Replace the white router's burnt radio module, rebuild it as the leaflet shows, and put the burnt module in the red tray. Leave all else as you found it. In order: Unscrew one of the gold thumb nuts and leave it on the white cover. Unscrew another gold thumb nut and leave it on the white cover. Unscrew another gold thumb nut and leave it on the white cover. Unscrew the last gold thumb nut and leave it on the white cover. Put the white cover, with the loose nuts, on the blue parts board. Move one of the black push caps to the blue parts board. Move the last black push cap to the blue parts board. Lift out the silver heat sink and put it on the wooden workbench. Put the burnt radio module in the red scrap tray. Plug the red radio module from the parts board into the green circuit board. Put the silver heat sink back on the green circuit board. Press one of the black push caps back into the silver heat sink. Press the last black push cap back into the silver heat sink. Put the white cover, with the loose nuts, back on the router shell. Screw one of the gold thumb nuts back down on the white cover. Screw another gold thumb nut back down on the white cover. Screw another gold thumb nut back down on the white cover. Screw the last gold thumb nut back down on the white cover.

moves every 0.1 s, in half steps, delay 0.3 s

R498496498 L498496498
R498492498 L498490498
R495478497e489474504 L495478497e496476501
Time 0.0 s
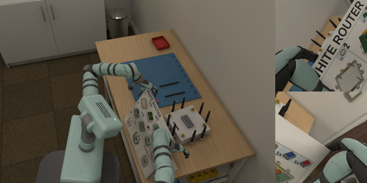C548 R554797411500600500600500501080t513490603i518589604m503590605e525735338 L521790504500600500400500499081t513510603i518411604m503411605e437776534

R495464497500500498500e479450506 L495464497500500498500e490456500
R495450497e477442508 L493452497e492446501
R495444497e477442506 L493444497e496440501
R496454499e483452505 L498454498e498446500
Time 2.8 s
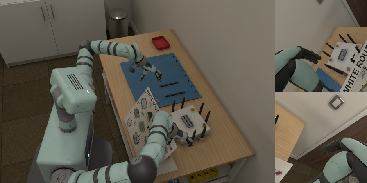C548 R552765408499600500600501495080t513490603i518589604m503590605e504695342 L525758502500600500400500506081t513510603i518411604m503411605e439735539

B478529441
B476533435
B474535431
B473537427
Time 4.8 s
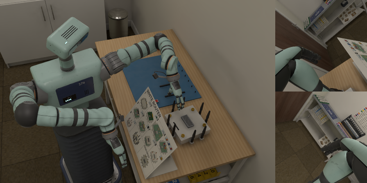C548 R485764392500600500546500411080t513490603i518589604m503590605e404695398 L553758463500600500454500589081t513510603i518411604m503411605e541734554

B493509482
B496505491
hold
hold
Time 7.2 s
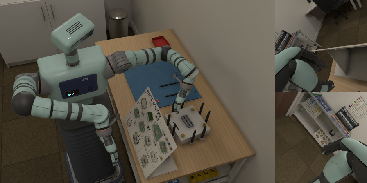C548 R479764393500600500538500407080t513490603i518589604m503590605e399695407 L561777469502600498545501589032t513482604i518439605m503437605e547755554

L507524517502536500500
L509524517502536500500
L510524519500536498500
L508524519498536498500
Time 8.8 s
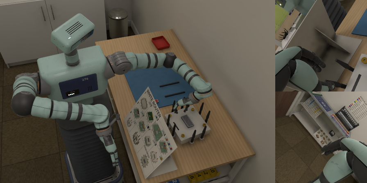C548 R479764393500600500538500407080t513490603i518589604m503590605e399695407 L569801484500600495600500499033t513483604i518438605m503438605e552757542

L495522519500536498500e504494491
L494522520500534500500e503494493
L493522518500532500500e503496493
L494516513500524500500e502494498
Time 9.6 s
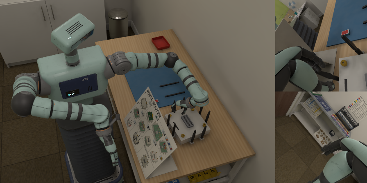C548 R479764393500600500538500407080t513490603i518589604m503590605e399695407 L568812490497600495589500454033t513483604i518438605m503438605e553754540

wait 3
L496494503
L494494503
hold
hold
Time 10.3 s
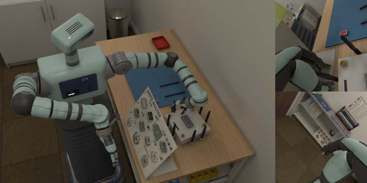C548 R479764393500600500538500407080t513490603i518589604m503590605e399695407 L568812490497600495588500453033t513483604i518438605m503438605e553754540

L497500505498506500500
L495506507498512500500e502498498
L492512512500520500500
L490518514500528500500e503498493
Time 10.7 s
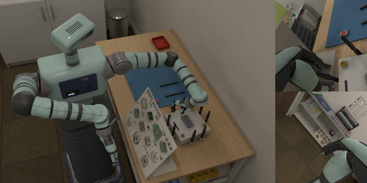C548 R479764393500600500538500407080t513490603i518589604m503590605e399695407 L568811491497600495588500453033t513483604i518438605m503438605e553754540

L487522519498534500500e502498498
L486522521498536500500
L482524522500534500500
L481522520500534500500
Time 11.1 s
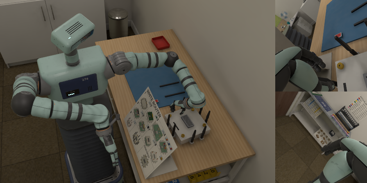C548 R479764393500600500538500407080t513490603i518589604m503590605e399695407 L566816494495600495576500435033t513483604i518438605m503438605e553753540

L481522520500536500500e497508505
L482524522500536500500e495508507
L481522520498534500500
L483520517498530500500
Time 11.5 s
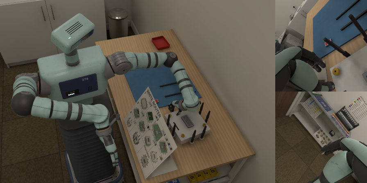C548 R479764393500600500538500407080t513490603i518589604m503590605e399695407 L563821497494600496559500419033t513483604i518438605m503438605e552756542

L486516515500522502500
L490508510502514500500
L493502505500508500500
hold
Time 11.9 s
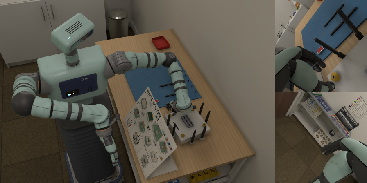C548 R479764393500600500538500407080t513490603i518589604m503590605e399695407 L560827501492600497537500407033t513483604i518438605m503438605e550759545

L498496500
hold
L498498500
L500512498
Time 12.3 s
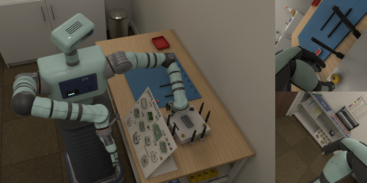C548 R479764393500600500538500407080t513490603i518589604m503590605e399695407 L559828502492600497533500405033t513483604i518438605m503438605e550760545

L502526498500500498500
L500530498
L498528500
L498516500
hold
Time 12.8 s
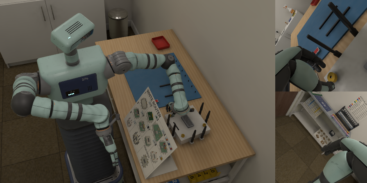C548 R479764393500600500538500407080t513490603i518589604m503590605e399695407 L560832502492600497533500406033t513483604i518438605m503438605e549764544

hold
Lt500497500i500503500m500502500
Lt500495500i500505500m500505500
hold
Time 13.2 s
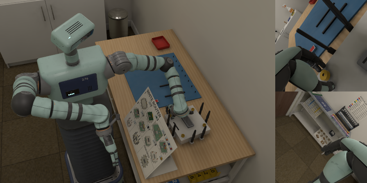C548 R479764393500600500538500407080t513490603i518589604m503590605e399695407 L560836502492600497533500405033t513483604i518438605m503438605e548767544

Lt500496500i500505500m500505500
Lt500496500i500505500m500505500
Li500505500m500505500
Lt500496500i500505500m500505500
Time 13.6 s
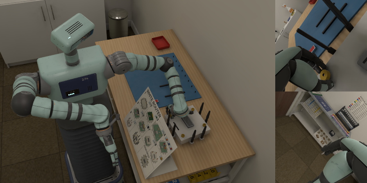C548 R479764393500600500538500407080t513490603i518589604m503590605e399695407 L560836502492600497533500405023t513479604i518443605m503443605e548767544

Lt500496500i500501500m500505500
Lt500498500m501500500
Lt500496499i500504499m500501499
Lt500491497i500508497m500503498
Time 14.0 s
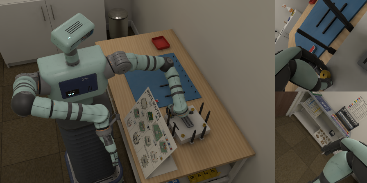C548 R479764393500600500538500407080t513490603i518589604m503590605e399695407 L560835502493600497533500405016t513476605i518447606m503448606e548767544

Lt501487496i499511497m500505498
L496496503500496500500t500490497i499508497
L496496503500484500500t500493498i499506498m500503499
L498496500500470500500
L498496500500464500500
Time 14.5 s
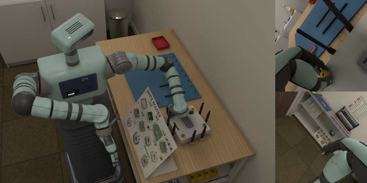C548 R479764393500600500538500407080t513490603i518589604m503590605e399695407 L560836502492600497534500406013t513474604i518448605m503448605e548767544

L496496501500464500500e497504505
L496496501500464500500
L496496501500464500500t501491497i500507498m500504498
L496496501500464500500t501490497
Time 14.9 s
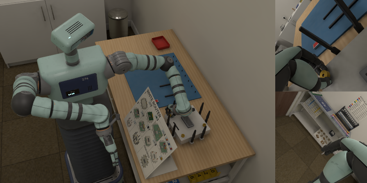C548 R479764393500600500538500407080t513490603i518589604m503590605e399695407 L560836502493600496556500417014t513474604i517448605m503447605e548766545

L496496501500466500500t500492497
L496496501500478500500t500493498i499506498
Lt500491498i499507498m501504499
L498496500t501489497i499507498
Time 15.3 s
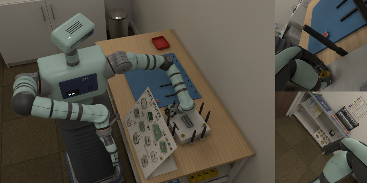C548 R479764393500600500538500407080t513490603i518589604m503590605e399695407 L560836502494600494577500437013t513474604i518449605m503448605e548765546

Li500508498
Lt500492498i500506498
Lt500497499i500502499m500501499
Lt500501500i499499500m499500500
Lt500502500i499499500m500499500
Lt500502500i500498500m500498500
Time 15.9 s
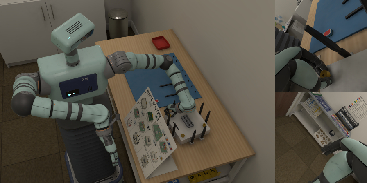C548 R479764393500600500538500407080t513490603i518589604m503590605e399695407 L560836502495600494578500438016t513475604i518447605m503447605e547765547

Lt500503500i500498500m500497500
Lt500505500i500493500m500494500
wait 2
Lt500502500
L494496501m500499500
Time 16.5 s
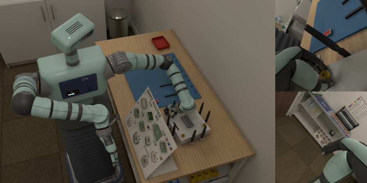C548 R479764393500600500538500407080t513490603i518589604m503590605e399695407 L560836502495600494578500438026t513480604i518441605m503441605e547765547

L480494502500502498500
L470492504
L484492513500502500500
L506496523
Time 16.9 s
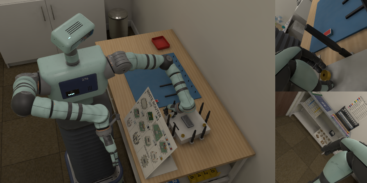C548 R479764393500600500538500407080t513490603i518589604m503590605e399695407 L558835502495600494578500437029t513481604i518440605m503440605e547765548

L513498526t501496500
L514496520t502493500
L519496505t502493500
L522496486t501496500
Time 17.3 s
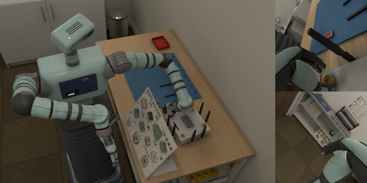C548 R479764393500600500538500407080t513490603i518589604m503590605e399695407 L558835505495600494577500436034t511486605i518440605m503440605e546764550

L516496477t501500500
L506496477t500501500
L491496475
L480496471
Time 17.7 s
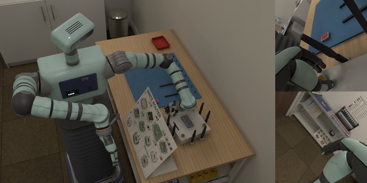C548 R479764393500600500538500407080t513490603i518589604m503590605e399695407 L562835504495600494577500436028t513480605i518440605m503440605e548764547

L482496467m500504499
L486496468
L486496492i500506499m500501500
L481498520i500506499e490502524
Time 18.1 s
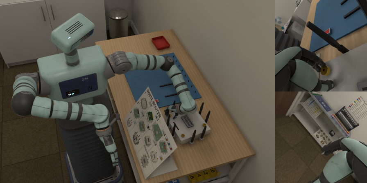C548 R479764394500600500538500407080t513490603i518589604m503590605e399695407 L560835498495600494577500436032t513481605i518435606m503439605e549765543

L478498535i500502500e486500533
L480496536i500499500
L496496533i500499500
L510498531
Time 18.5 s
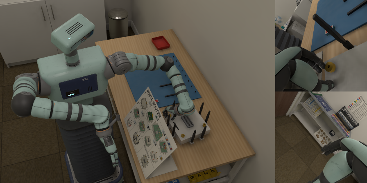C548 R479764393500600500538500407080t513490603i518589604m503590605e399695407 L557835499495600494577500436028t513481605i518441605m503440605e548766546

L515498526
L514498518t504493499
L517496503t502493499
L522496486t501498500
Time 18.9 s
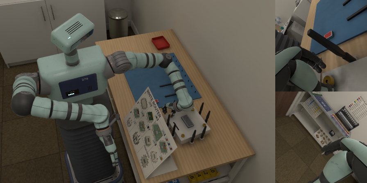C548 R479764393500600500538500407080t513490603i518589604m503590605e399695407 L559835506495600494577500436032t512485605i518440605m503440605e546764550

L516496479
L505496475t499501500
L491496473
L480496471
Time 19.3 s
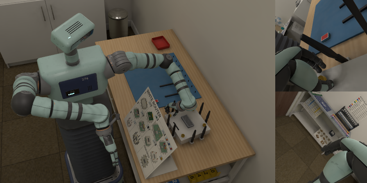C548 R479764393500600500538500407080t513490603i518589604m503590605e399695407 L562835504495600494577500436028t513481604i518440605m503440605e548764547

L482496467
L486496468
L486496492i499506500
L481498520i499506500
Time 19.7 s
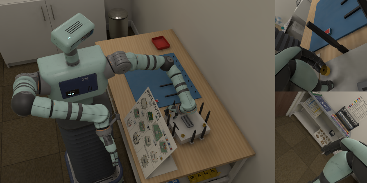C548 R479764394500600500538500407080t513490603i518589604m503590605e399695407 L560835498495600494577500436032t512481604i518435606m503439605e549766543

L478498535i500502500
L480496536i500499500
L496496533e490500522
L512496530i500499500
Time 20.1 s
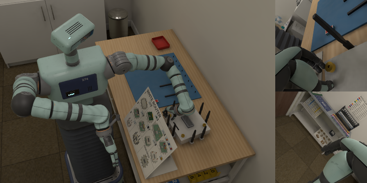C548 R479764393500600500538500407080t513490603i518589604m503590605e399695407 L557835499495600494577500436028t512481604i517441605m503440605e548765546

L515498526t503496500
L514498518t504494500
L517498503t504493500
L522496486t501497500
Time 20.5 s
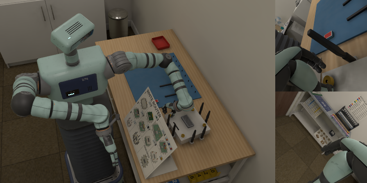C548 R479764393500600500538500407080t513490603i518589604m503590605e399695407 L558835505495600494577500436034t511486605i517440605m503440605e546764550

L516496479t500499500
L506496477t499501500
L491496473
L480496471
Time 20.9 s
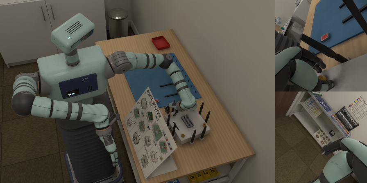C548 R479764393500600500538500407080t513490603i518589604m503590605e399695407 L563835504495600494577500436028t513480605i517440605m503440605e548765547

L482496467
L486496468
L486496490i500506499
L481498520i500506499
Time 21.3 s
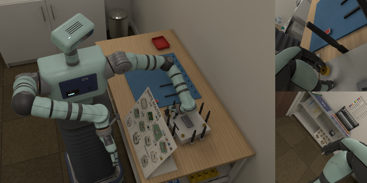C548 R479764394500600500538500407080t513490603i518589604m503590605e399695407 L560835498495600494577500436032t513481605i518435606m503439605e549766543

L478498535i500502500
L481496538
L496496535i500499500
L512496530
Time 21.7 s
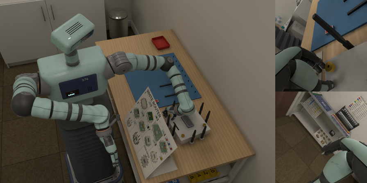C548 R479764393500600500538500407080t513490603i518589604m503590605e399695407 L557835499495600494577500436029t513481605i518441605m503440605e548765546

L515496524
L511498516t504493499
L517498503t503493499
L522496488t501498500
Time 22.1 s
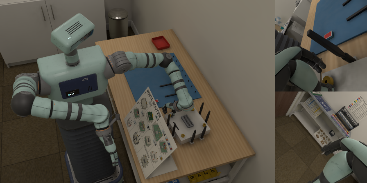C548 R479764393500600500538500407080t513490603i518589604m503590605e399695407 L559835506495600494577500436032t512485605i518440605m503440605e547763550

L518496478
L505496475t499501500
L489496474t499501500
L478496470e501514486
